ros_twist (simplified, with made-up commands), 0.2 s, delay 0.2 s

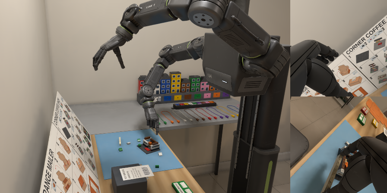R 309 -264 864, 0 0 -100, -7 100 0, 52, tips 12 -3 104, 12 84 105, 6 38 52, -8 35 47, -18 35 43. L 568 -22 1250, 0 0 -100, -100 0 0, 81, tips 13 10 103, 18 -89 104, 3 -90 105, -11 -90 102, -24 -88 86. Base. Camera 697 897 1412, -27 -92 -29, -96 27 1

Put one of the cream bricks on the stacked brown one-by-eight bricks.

right_twist: {linear: {x: 0.021, y: 0.078, z: -0.018}, angular: {x: 0.00, y: 0.01, z: 0.21}}
right_gripper: {position: 0.037}
right_thumb: {thumb_x: 0.003, thumb_y: 0.006, thumb_z: 0.001}
right_index: {index_x: 0.000, index_y: 0.000, index_z: 0.000}
right_middle: {middle_x: 0.000, middle_y: 0.000, middle_z: 0.000}
right_ring: {ring_x: 0.001, ring_y: 0.009, ring_z: -0.003}
right_little: {little_x: 0.000, little_y: 0.000, little_z: 0.000}
left_twist: {linear: {x: 0.000, y: 0.000, z: 0.000}, angular: {x: 0.00, y: 0.00, z: 0.00}}
left_gripper: {position: 0.081}
left_thumb: {thumb_x: 0.000, thumb_y: 0.000, thumb_z: 0.000}
left_index: {index_x: 0.000, index_y: 0.000, index_z: 0.000}
left_middle: {middle_x: 0.000, middle_y: 0.000, middle_z: 0.000}
left_ring: {ring_x: 0.000, ring_y: 0.000, ring_z: 0.000}
left_little: {little_x: 0.000, little_y: 0.000, little_z: 0.000}
cmd_vel: {linear: {x: 0.000, y: 0.000}, angular: {z: 0.00}}
